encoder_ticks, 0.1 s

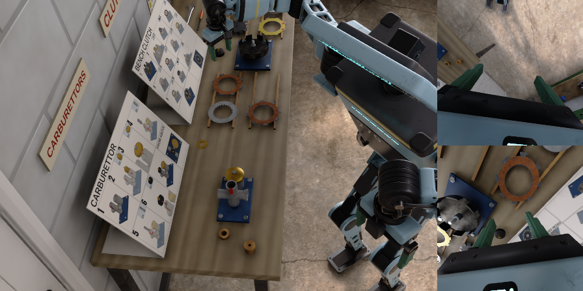R joints 123 116 -88 97 -92 101 -117, 219 -689 106, -1 1 -100, 99 15 -1, 64. L joints 0 136 50 104 133 -94 44, 415 271 334, 0 0 -100, 0 100 0, 110. Torso joints 425. Base. Camera 877 548 1286, -27 -57 -77, -83 54 -11
3452,3363,1045,3155,997,3193,716,64,2050,3590,2620,3226,3564,980,2552,110,425,0,0,2048

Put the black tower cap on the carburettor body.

3445,3365,1047,3045,975,3183,557,64,2054,3591,2622,3223,3566,976,2552,110,423,0,0,2048
